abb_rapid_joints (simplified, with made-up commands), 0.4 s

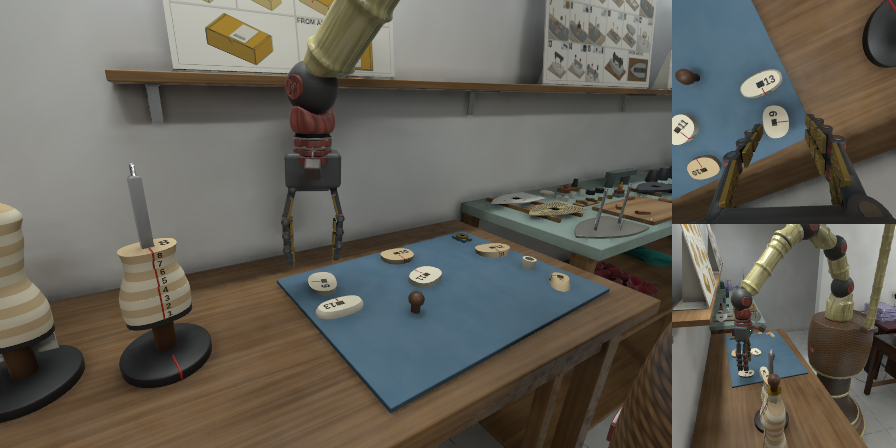R joints -15 27 31 78 0 43 44, 644 166 91, 1 1 -100, 49 87 1, 68. Torso joints 180. Camera 148 473 355, 76 -55 -34, -58 -81 1
MoveAbsJ [-15.0,26.9,31.1,78.4,0.5,42.9,44.2], v10, fine, tool0;
g_MoveTo 68.2;
Set_torso [179.5];

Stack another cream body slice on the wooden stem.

MoveAbsJ [-13.4,28.2,32.1,78.3,0.6,40.7,38.7], v80, fine, tool0;
